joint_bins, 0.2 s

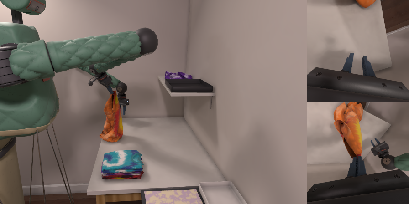R joints 101 -12 -103 114 -121 70 -71, 439 403 1128, 41 36 -84, -49 86 13, 2. L joints 6 90 -37 112 77 -62 75, 520 638 894, 0 0 -100, -76 64 0, 26. Torso joints 822. Base. Camera 442 -1068 1472, 19 94 -27, 98 -19 2

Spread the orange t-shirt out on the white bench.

125 130 123 123 126 123 124 0 128 128 128 128 128 128 128 61 128 128 128 128
